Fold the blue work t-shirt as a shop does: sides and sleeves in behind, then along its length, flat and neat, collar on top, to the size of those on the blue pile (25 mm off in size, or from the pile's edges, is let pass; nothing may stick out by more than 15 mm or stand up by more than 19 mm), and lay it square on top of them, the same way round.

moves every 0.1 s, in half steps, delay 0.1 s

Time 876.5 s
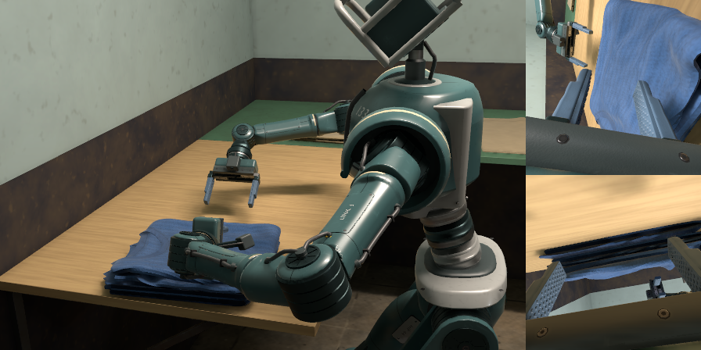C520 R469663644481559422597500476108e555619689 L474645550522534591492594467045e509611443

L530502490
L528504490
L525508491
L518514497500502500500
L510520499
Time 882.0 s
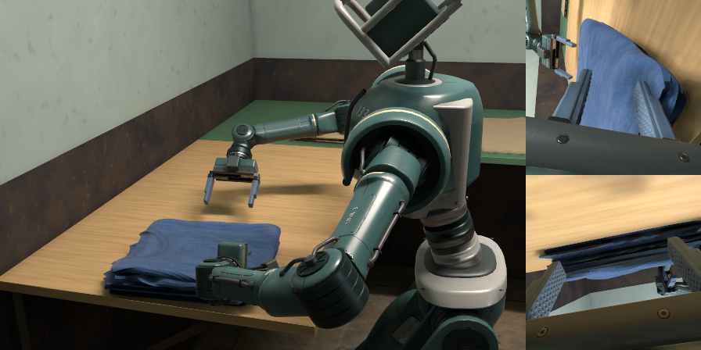C520 R469663644481559422597500476108e555619689 L483657549523534591492594467045e513613442

L500478500
L498472501
L494470502
L485472504
L475476507e485496506
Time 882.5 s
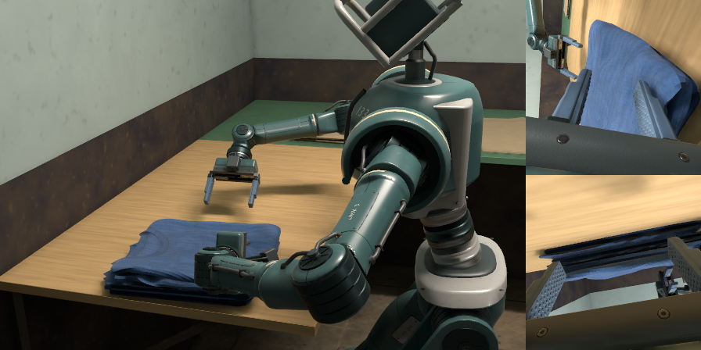C520 R469663644481559422597500476108e555619689 L483650549523534591492594467045e513610441

L467480509
L465486509
L463492510
L463496510
L461500510
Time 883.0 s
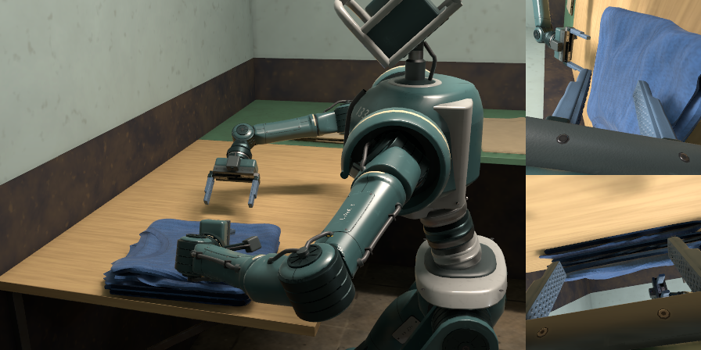C520 R469663644480559422597500476108e555619689 L474647551523534591492594467045e507612445

L461500510
L463500510
L463500510
L461500510
L461500510
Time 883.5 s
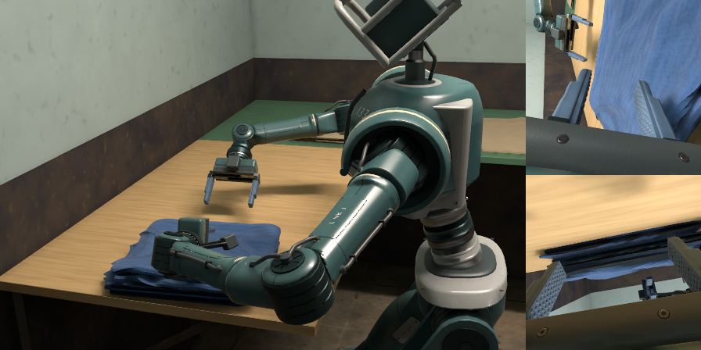C520 R469663644480559422597500476108e555619689 L465647554523534591492594467045e503616449

L463500510
L463500510500498500500
L463500510e479504522
L463504510e479502522
L467510509
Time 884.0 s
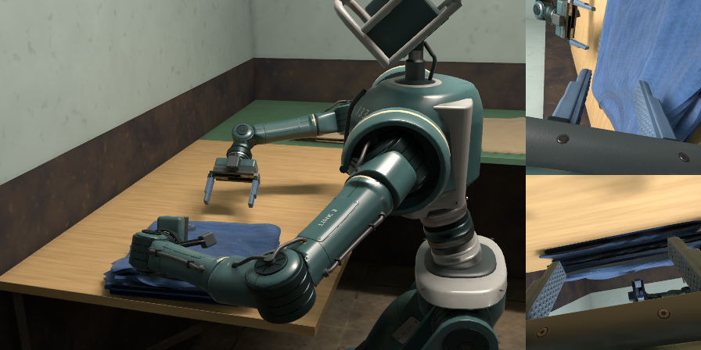C520 R469663644481559422597500476108e555619689 L454647557523534591492594467045e497618455

L471516508
L477516506
L483514505
L486512502
L490510503
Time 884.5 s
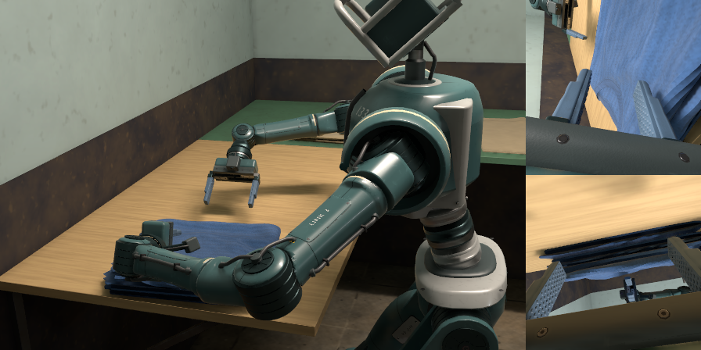C520 R469663644481559422597500476108e555619689 L447650559523534591492594467045e493621461

hold
hold
hold
L499502498
L500504500
L500506500
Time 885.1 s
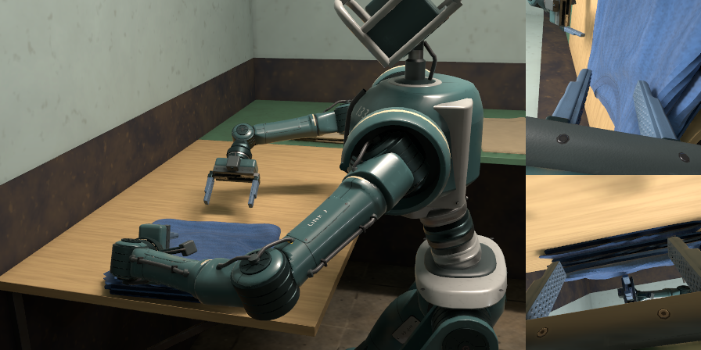C520 R469663644481559422597500476108e555619689 L446652559523534591492594466045e492621462

L500510500
L500512500
L500512500502500501500
L500512500
L500510500
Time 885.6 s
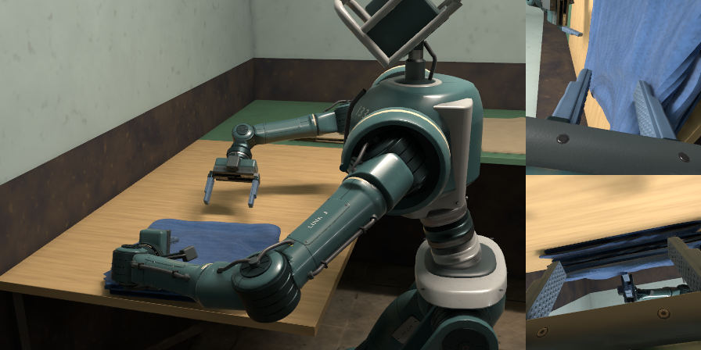C520 R469663644481559422597500476108e555619689 L446655559522534592492594467045e492623463

L500510500
L500512500
L500512500
L500510500
L500510500
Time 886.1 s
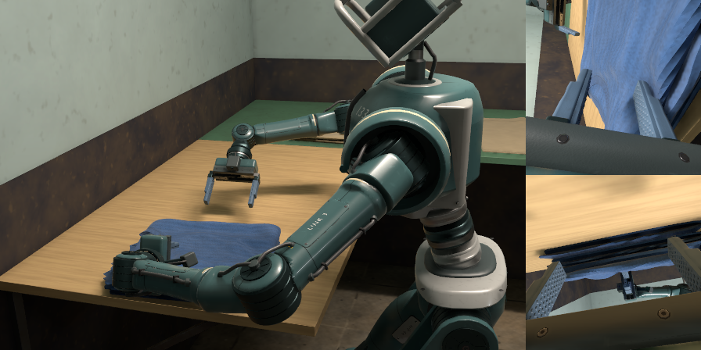C520 R469663644481559422597500476108e555619689 L446657559522533592492594468045e493624463

hold
hold
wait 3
L500498500
L501492502
L501484502498502501500
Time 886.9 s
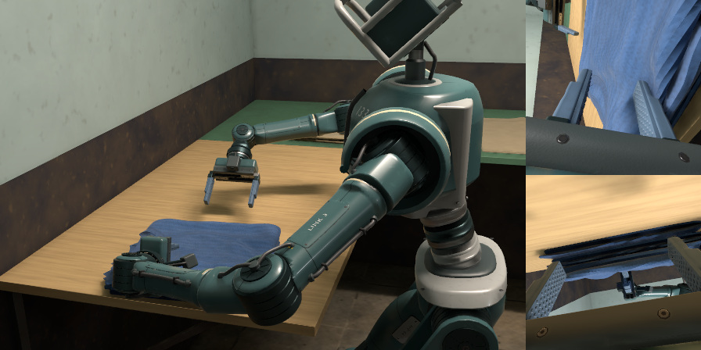C520 R469663644481559422597500476108e555619689 L446657559522533592492594468045e493625464

L500478500
L498472501
L496468501499500498500
L490468503
L485472504e487484506
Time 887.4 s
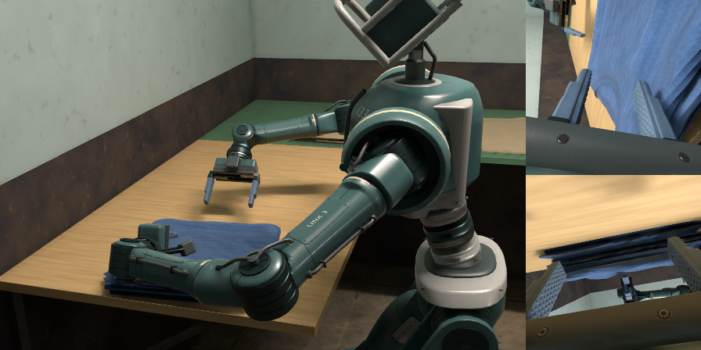C520 R469663644481559422597500476108e555619689 L445650559523535591492594466045e491622463

L477478506
L473486507
L471494508
L469498508
L467500509
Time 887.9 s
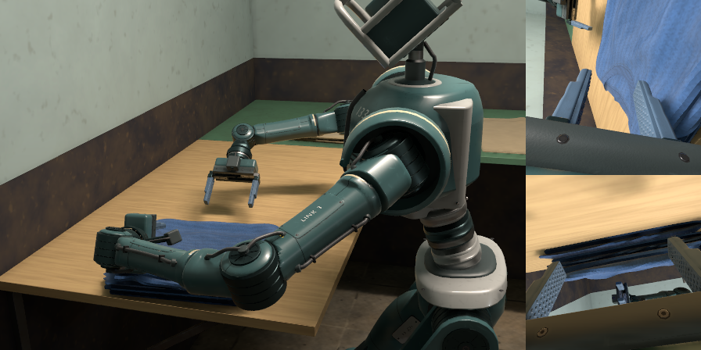C520 R469663644481559422597500476108e555619689 L438647561524534591492594467045e487620468

L468502511
L470504510
L473510507
L478516504
L486520504
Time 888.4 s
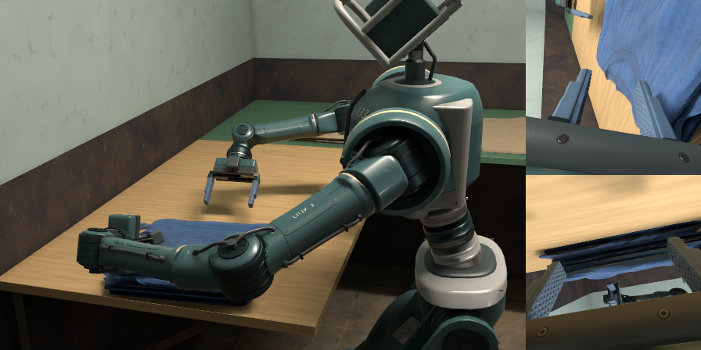C520 R469663644480559422597500476108e555619689 L430649563523534591492594467045e483621476

L492516502
L494512502
L496506501
hold
hold
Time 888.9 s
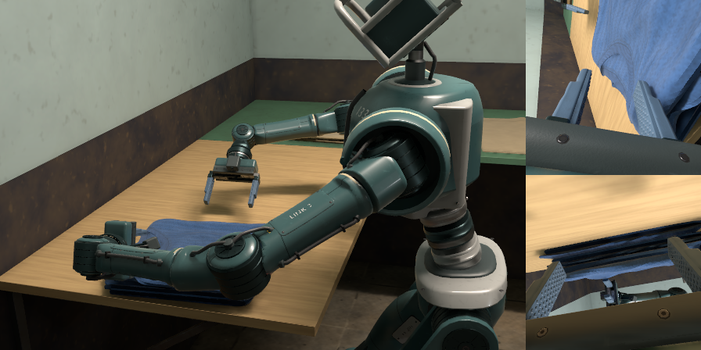C520 R469663644481559422597500476108e555619689 L429651564523535591492594466045e482622479

hold
L500502500
L500504500
L500506500
L500508500
L500510500
L502512499
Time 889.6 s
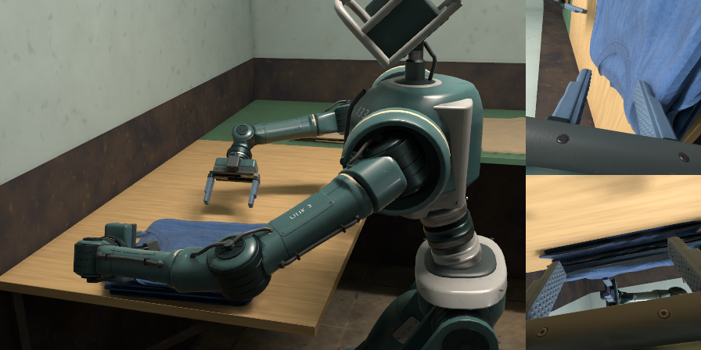C520 R469663644481559422597500476108e555619689 L429653564523535591492594466045e482623479

L502512499
L500512500
L500512500
L500512500
L500512500
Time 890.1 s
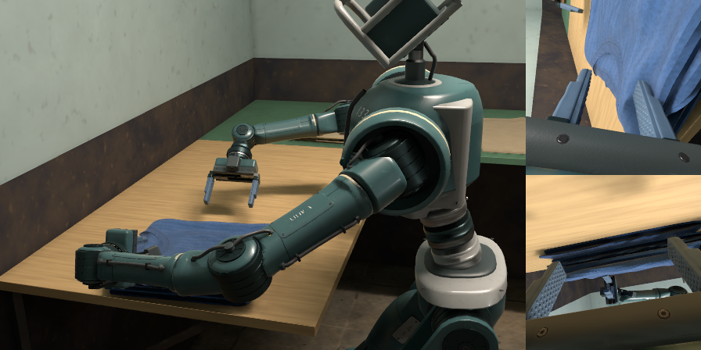C520 R469663644481559422597500476108e555619689 L429656564523534591492594467045e482624480

L500512500500498500500
L500510500
L502508499
hold
hold
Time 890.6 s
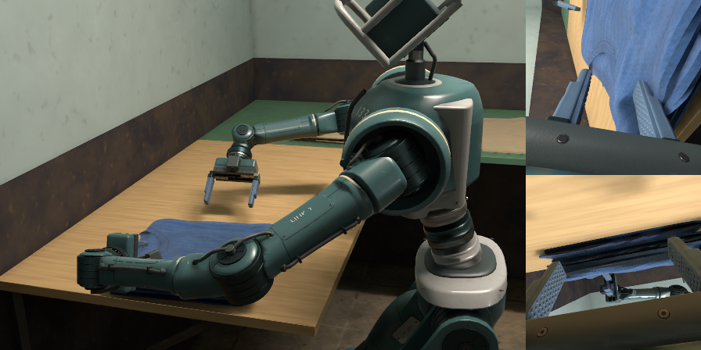C520 R469663644480559422597500476108e555619689 L429658564522534591492594467045e483625480

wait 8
L500502500
R501498498 L500498500
R504496493500500500495 L500492500
R505492488 L499484498e497486495
R507490486500500500495 L499478498500502500503e496482493
R510488483 L499470498
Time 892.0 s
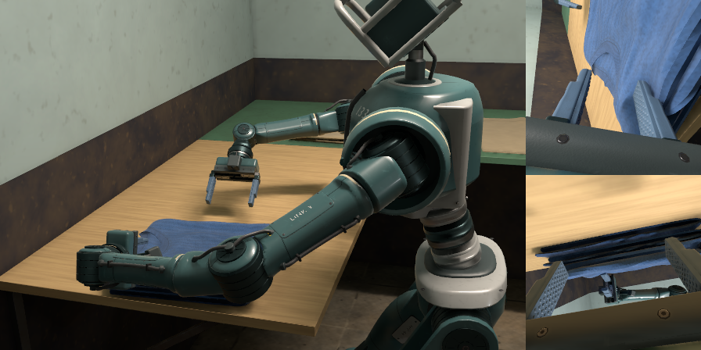C520 R470661642480559422597500476100e556618689 L429655564523534591492594467048e482623479

R513488478500500500494 L501466496500500500504
R514484474 L504464484
R515484471500500500494 L507468473500500500505
R515484471 L509474464
R515484469500500500494 L512480461500500500505
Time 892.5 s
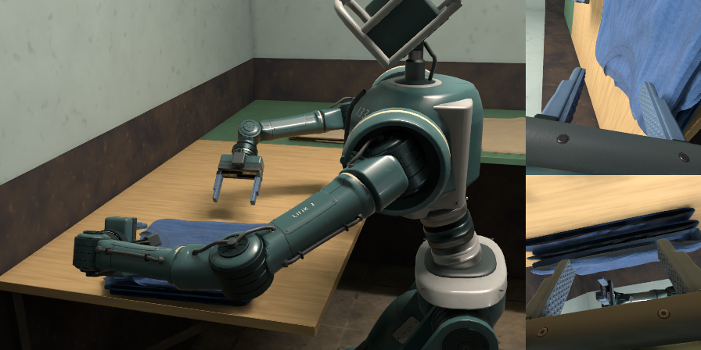C520 R474658636480559422597500476088e559617690 L430647560523535591492594466057e483620474

R514486467 L517488462
R514488467498500501495 L523494463500500500504
R516490469 L528502464
R516490467500500500495 L530506467500502500504
R513492465 L533508470
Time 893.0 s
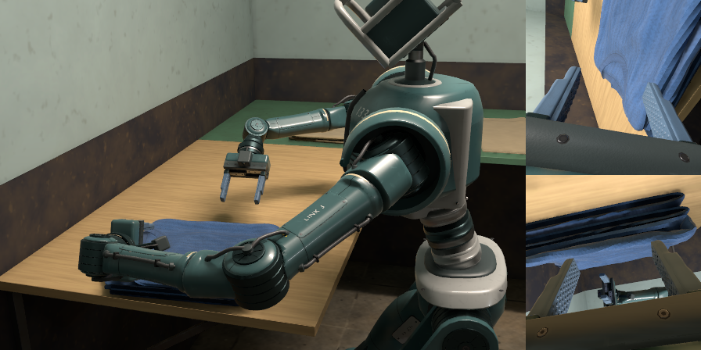C520 R478654626480559422597500476072e562616691 L437645549523535591492594466070e490618463

R513494465500500500497 L536512472500500500504
R514494467 L536514472
R514496467500500500497 L536512474500500500504e529490468
R513496465 L536514478e527488470
R513496463498500501496 L538516479
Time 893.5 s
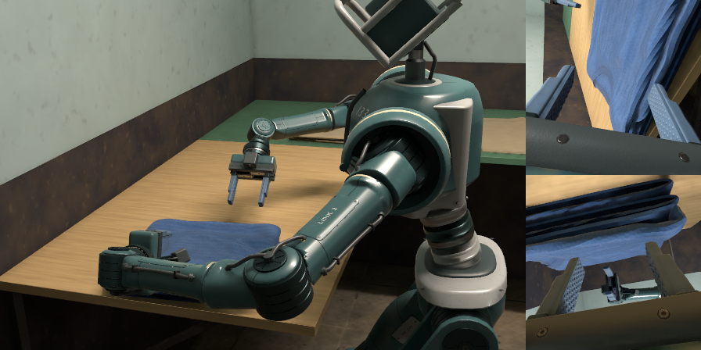C520 R481652618480559422597500476066e562616691 L445648542522535591492594466078e497617455

R513496463 L539518483
R513496465500500500497 L540518487500502500503
R513496465e491498498 L541520489
R512498466500498500495e489496499 L539522492
R512498466 L538524496
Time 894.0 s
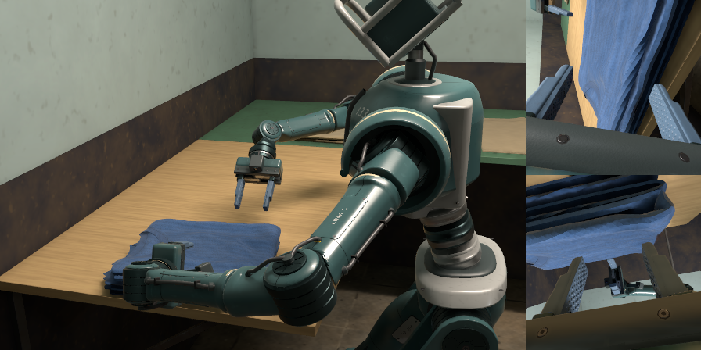C520 R485651607481559421597500476054e560616691 L457654538523535591491594466081e505615447

R510498466 L537526498
R508504469 L533524501
R506508476500500500497 L530520504500500500503
R504514484 L523516508
R502516491 L518512512
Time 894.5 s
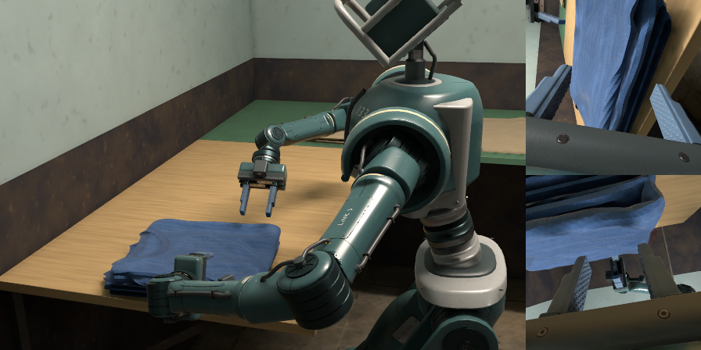C520 R487652600481559421597500476051e558617690 L465659538523535591491594466084e509615445

R500516494 L512508513
R501512496 L509506510
L503502505
hold
hold
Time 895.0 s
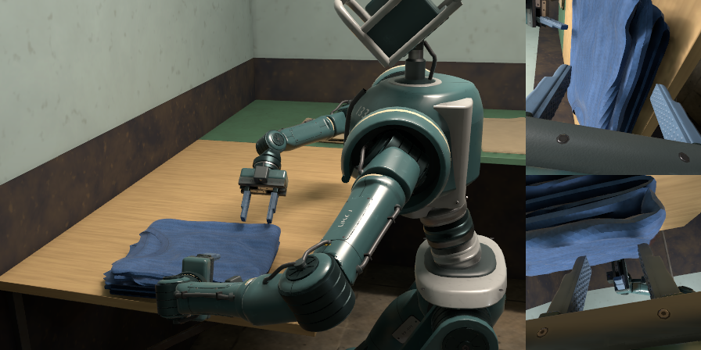C520 R487655599481559421597500476051e558619689 L467661541523535591491594466084e509616445

L500500500
hold
R500502500499502498500
R502506499
R502508499
R501510498
R503510497
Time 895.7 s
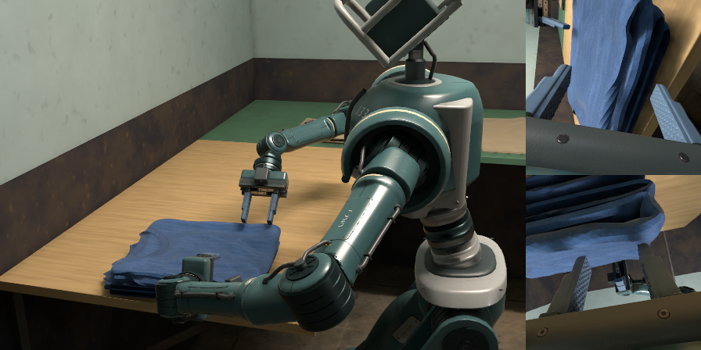C520 R488657599480559422597499475051e558619689 L467661541523535591491594466084e509616445

R504512499
R502512499
R502512499
R504510499
R504510499
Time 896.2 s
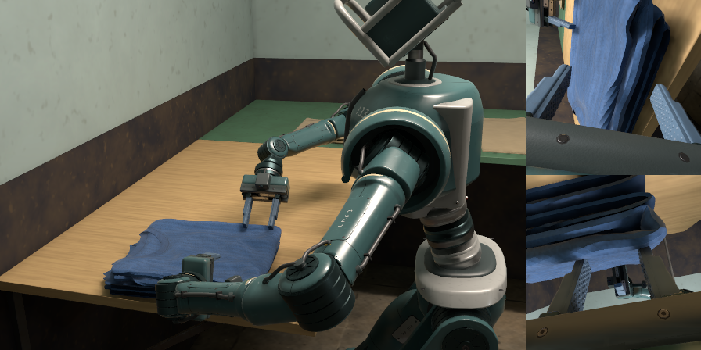C520 R488660599481559422597499475051e559621689 L467661541523535591491594466084e509616445

R502512499
R502512499
R502512499
R502510499
R502510499
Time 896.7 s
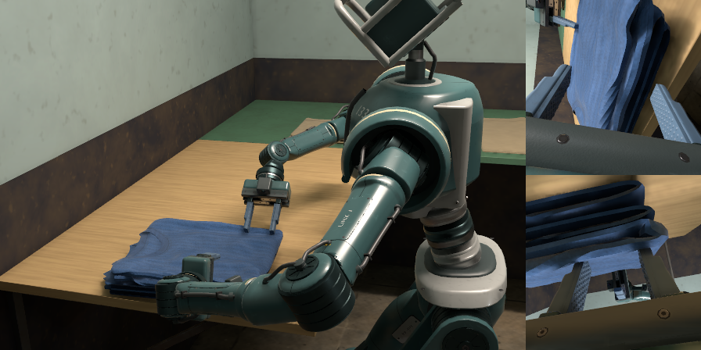C520 R489663598480559421597499475051e559621689 L467661541523535591491594466084e509616445

hold
hold
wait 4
R501496502
R501488502
R502476501 L501500502
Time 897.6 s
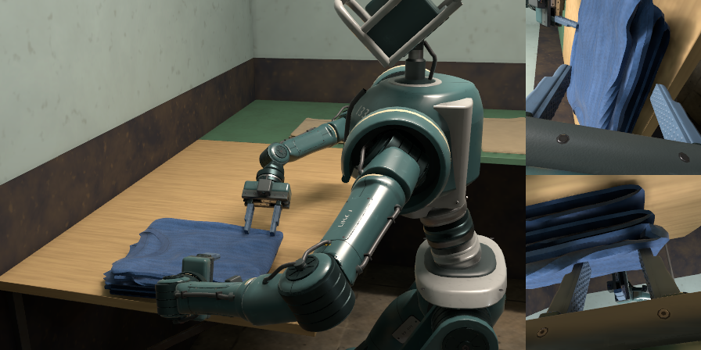C520 R489663598480559421597499475051e559621689 L467661541523535591491594466084e509616445

R501466504501500502506
R500464516 L501500502
R500468531501500502510 L501500502
R502476545 L503500503
R498484554500498500506 L503500503
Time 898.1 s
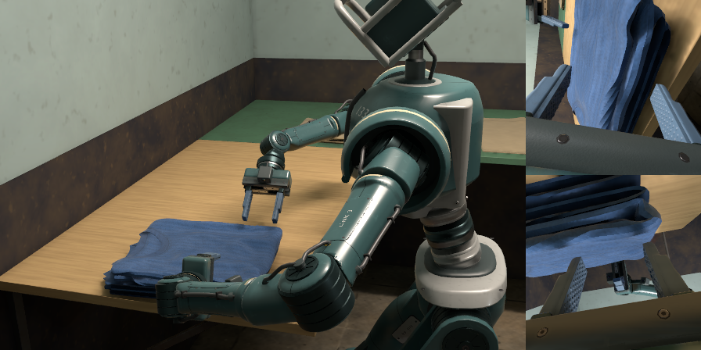C520 R489655603480559422597501475062e563617691 L468661541523535591491594466084e509616445

R497492557 L501500504
R495496557500500500506
R493498558e517480508 L501498504
R489500559500500500506
R484502558 L501500502
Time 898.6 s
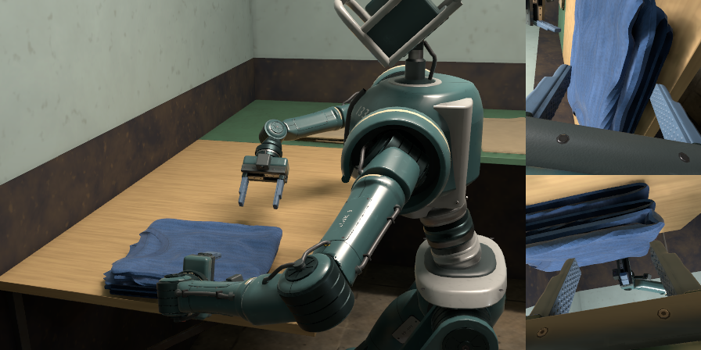C520 R488653617480559422597501476074e568613693 L468661542523535591491594466084e509616445

R484504556500500500507 L501500502
R482506557 L503500503
R480508555500500500506 L503500503
R477510554
R477514552502500499505 L501500502
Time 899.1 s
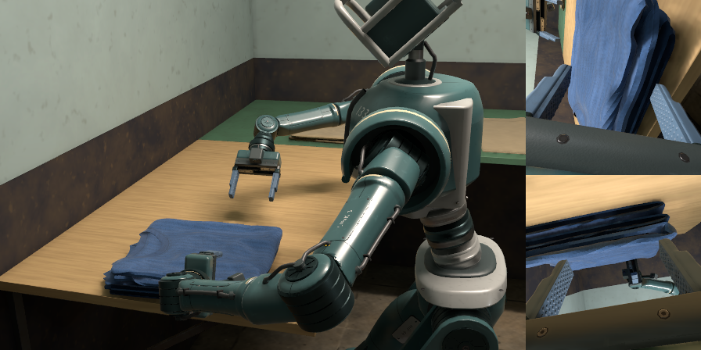C520 R483654634480559421597501476093e568613693 L469661543523535591491594466084e509616445

R474516550 L501500504502500499500
R472516549500502500505 L501500504
R471516547 L501500504
R473518545500500500503
R474518536 L501500502
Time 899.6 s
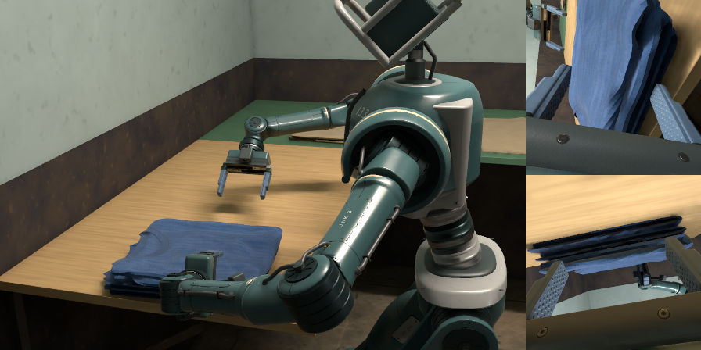C520 R477658646480559422597500475103e563615692 L469661544523534591492594467084e509617445

R479516528 L501500502
R485512521
R490510515
hold
hold
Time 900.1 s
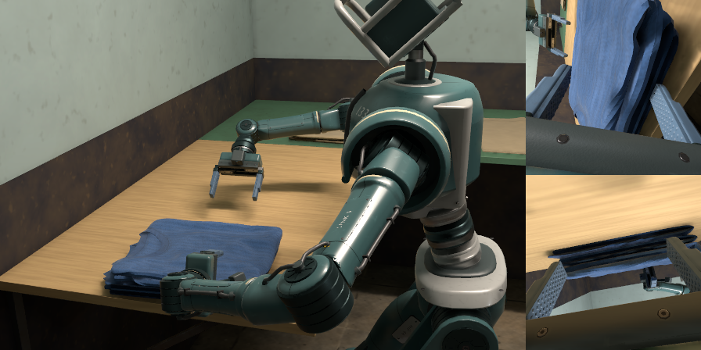C520 R472662654480559421597500476106e557618689 L469661544523534591492594467084e509617445

hold
R500500500 L501500502
hold
L501500504
L502500506
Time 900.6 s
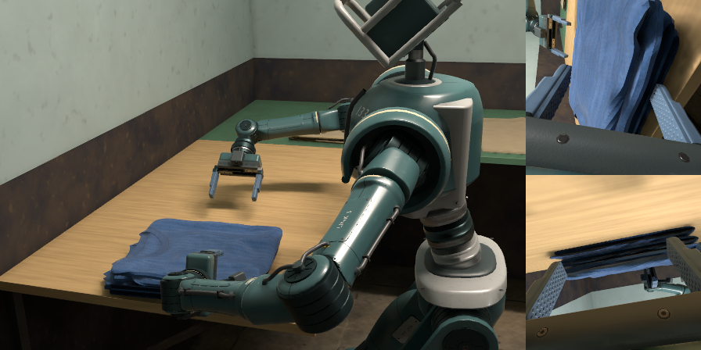C520 R472662654480559422597500476106e557618689 L469661544523534591492594467084e509617445

L502500508
L503498510499498498500
L503498512
L501500512500500500500
L499502511
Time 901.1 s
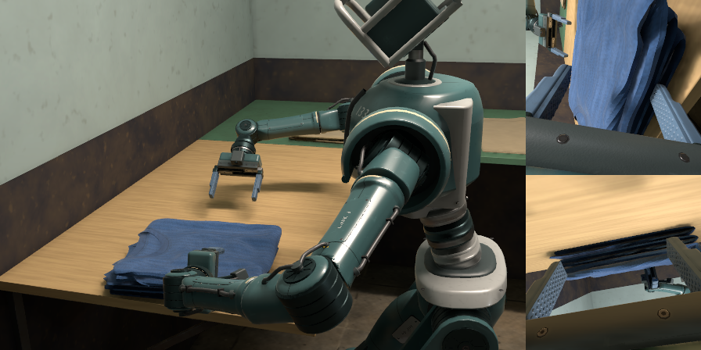C520 R472662654480559422597500476106e557618689 L470660547522534591492594467084e508617446

L496500509
L494500508
L492500510
L494500510
L494500510
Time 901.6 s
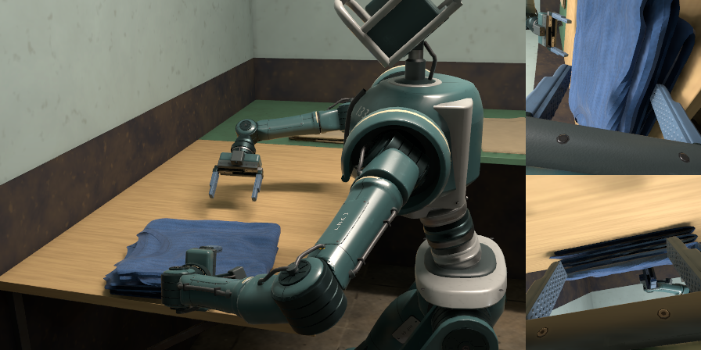C520 R472662654480559422597500476106e557618690 L468660549523534591492594467084e506619448

L494500510
L494500510
L494500510
L494500510
L494500510e489498507
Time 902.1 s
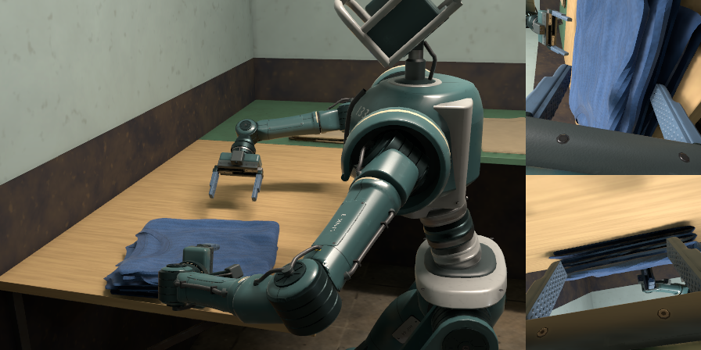C520 R472662654480559422597500476106e557618690 L467660552523534591492594467084e505620449

L494500510
L494500510
L494502508
L495500505
L497500505
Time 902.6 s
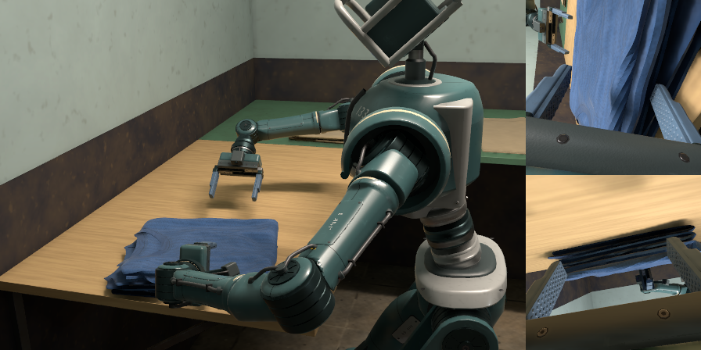C520 R472662654480559422597500476106e557618690 L465660553523534591492594467084e503620451

hold
hold
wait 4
R499500498 L496498486500500500503
R499502496 L492494471500500500506
R500502494 L488494456
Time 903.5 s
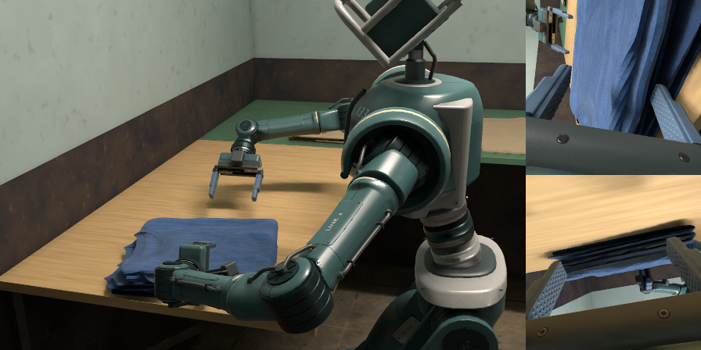C520 R472662653480559422597500476106e557618690 L465660553523534591492594467085e503620451

R500504492 L487494450501500502506
R499504490 L482496447504500501500
R501504487 L478500450506502498504
R502506485502502499500 L477502459
R502506485 L482502470502500499500
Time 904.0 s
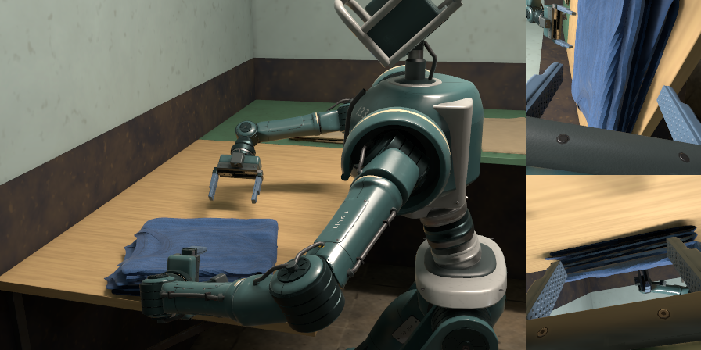C520 R472663651480559422597500476106e558619689 L459659539523532592492595469100e506618448

R500506485 L489500482502500501500
R500506484e501494502 L495502491503502505500
R499506482e501494502 L497502497502502508500
R501504481500502500500e504500501 L499500496503504510500
R501506481 L498500494503504512500
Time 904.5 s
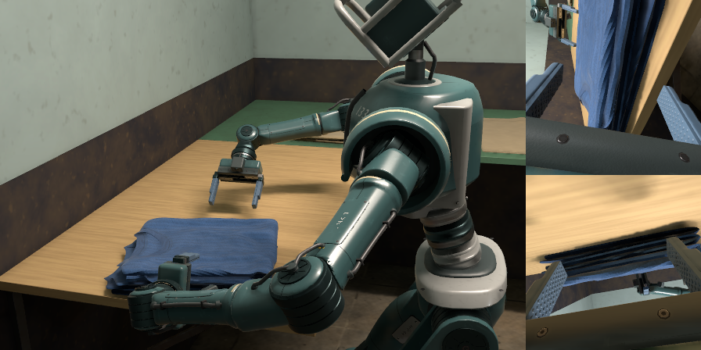C520 R472665647479560422597501475106e558618690 L457660535523531592489595471100e506618448

R502508483 L497500495504504515500
R499506482 L497500495505506517500
R499506482 L496500493505508519500
R499506482500502500500 L494502493508508521500
R501506481 L492502494508508523500
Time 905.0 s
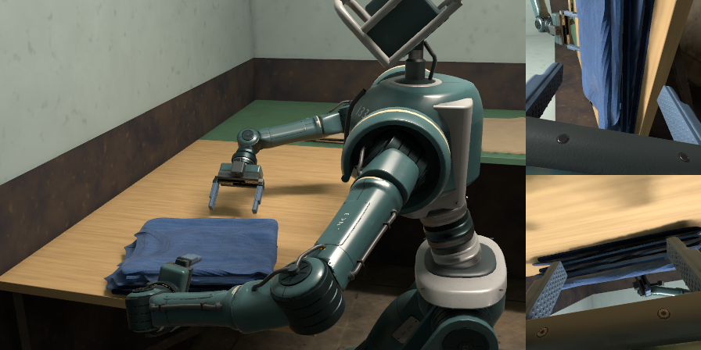C520 R472666642479560423597500474106e558619689 L456659534523530592474593476100e506619448

R501506481 L493502496506508523500
R499508482502500499500 L493502496507508525503e497500503
R499508482 L493502496507508525500
R500506484500502500500 L491502496506508523500
R502506483 L491504496508508523500
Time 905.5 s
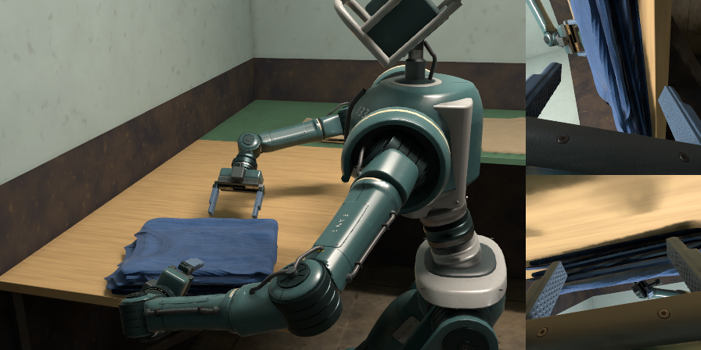C520 R472668636478560423596500473106e558621689 L454660532524529593450585486103e505621449

R501506481 L491504498509508525500
R499506482502500499500 L489504499507508525500
R499506482 L489502499506508523500
R499504482 L488504501506508523500
R499506482500502500500 L488504501507508525500
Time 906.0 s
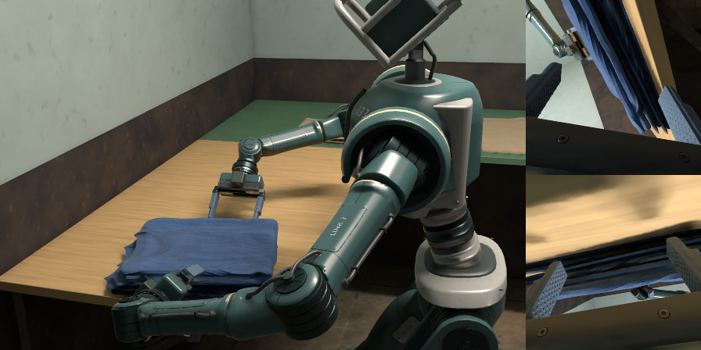C520 R472670632478561424596500472106e557621688 L452661532524528593433574495103e504623451

R499508482 L488504501509508525500
R499506482 L488506501508508523503
R499506482 L486508502506508523500
R500506484502500499500 L484506502507508525500
R501506487 L486506504507508525500
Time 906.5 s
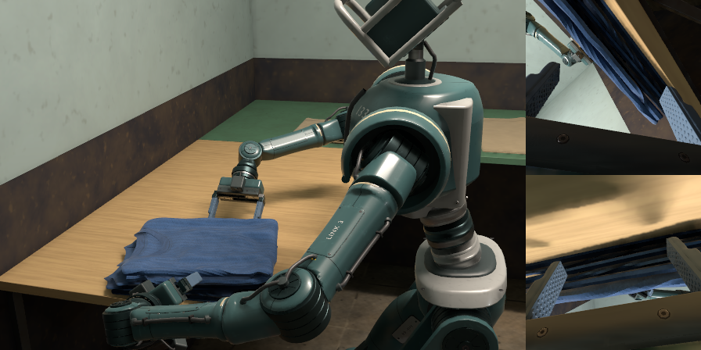C520 R472672626477561424596500471106e556623687 L448663532525527593417555507106e502627456

R499504488 L486508504507508525500e486506516
R499504490500502500500 L485508504508508523500e484506519
R500502492 L485508504508508523500
R500502494 L485508506506508523500
R498502494 L483508505507508525500
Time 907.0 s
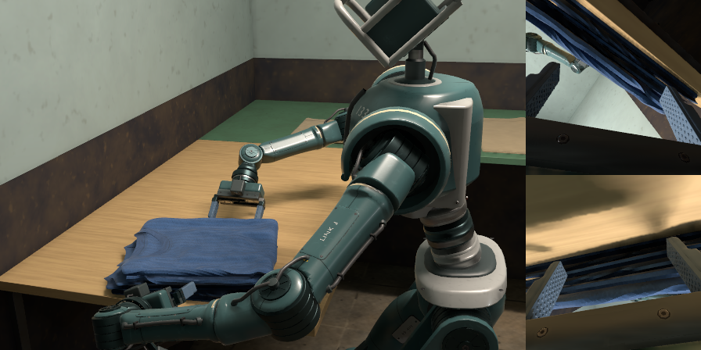C520 R472673623477562425596500471106e556623687 L444665533526526593408536516106e499629460

L483510505507508525500
L483510505507508525500
L483510507506508523500
L483510507506508523500
L481512507506508521500
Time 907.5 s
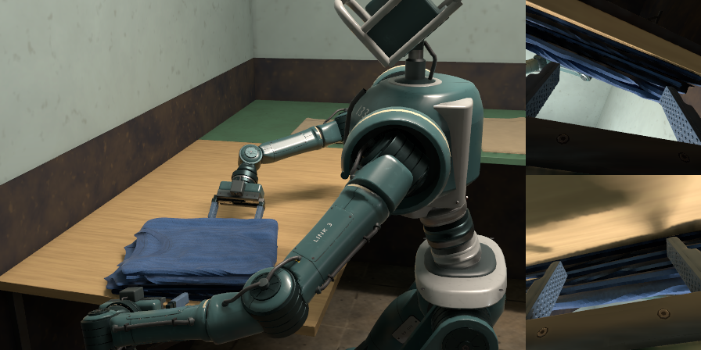C520 R472673623477562425596500471106e555624687 L439667535528526593404511526106e494632468

L482512511507506517500
L485516523503504510500
L488518534
L491518537
L494516533500498500500
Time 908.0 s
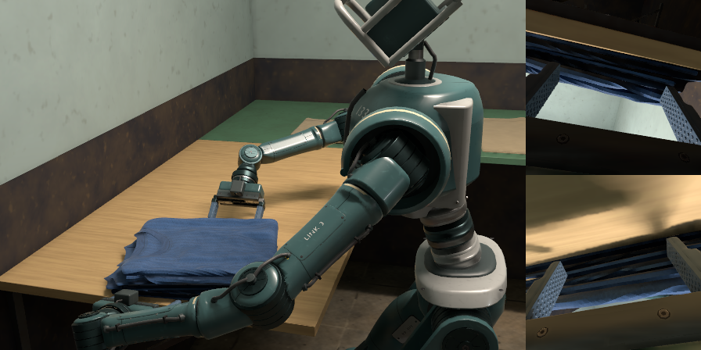C520 R472673623477562425596500471106e555624687 L436671539529526592405500530106e490633475

L494510524
L496508518
L496504509
hold
hold
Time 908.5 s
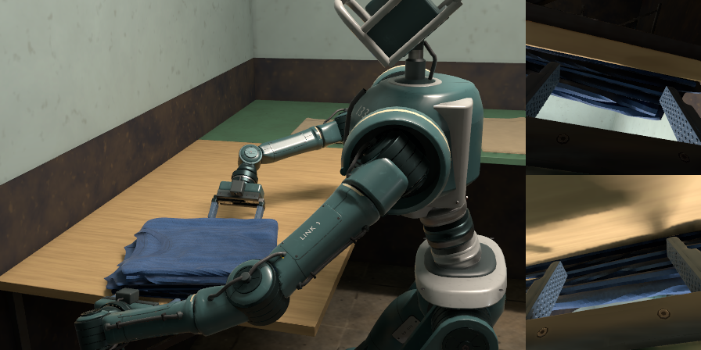C520 R472673623477562425596500471106e555624687 L434673546528526592404500529106e489635480

hold
L500502500
L501502502
L502500506
L503500510
L503500510
L503500512
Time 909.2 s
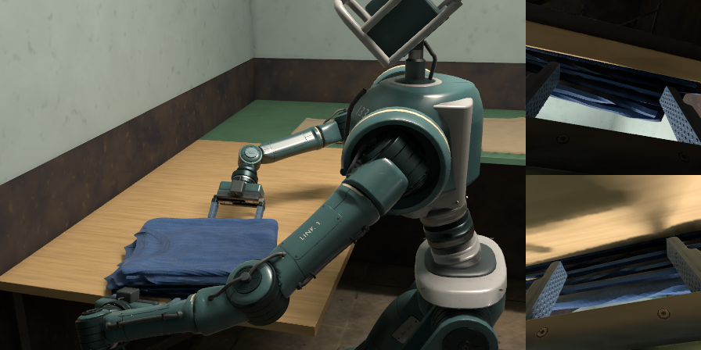C520 R472673623477562425596500471106e555624687 L435674547528526592404500529106e489635480

L503500512
L503500510
L503500512
L506500515e496496499
L507502517
